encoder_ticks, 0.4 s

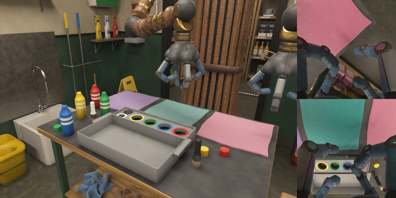R joints 24 33 -83 103 34 -104 22, 506 64 169, 0 0 -100, 71 70 0, 49, tips 0 -39 177, 34 0 132, 0 30 168, -34 0 132. L joints 96 57 -120 121 47 -85 34, 431 400 149, 0 0 -100, -100 1 0, 61, tips 0 39 177, 35 0 132, 0 -42 179, -34 0 132. Torso joints 579. Base. Camera 1231 398 428, -77 -52 -37, -56 83 0
2327,2423,1100,3219,2435,861,2304,49,0,-39,177,34,0,132,0,30,168,-34,0,132,3145,2699,684,3419,2581,1081,2438,61,0,39,177,35,0,132,0,-42,179,-34,0,132,579,0,0,2048

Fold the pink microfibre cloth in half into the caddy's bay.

2250,2373,1155,3209,2380,844,2495,53,0,-39,177,34,0,133,0,34,173,-34,0,133,3145,2699,685,3419,2581,1081,2438,61,0,39,177,35,0,132,0,-42,179,-34,0,133,579,0,0,2048
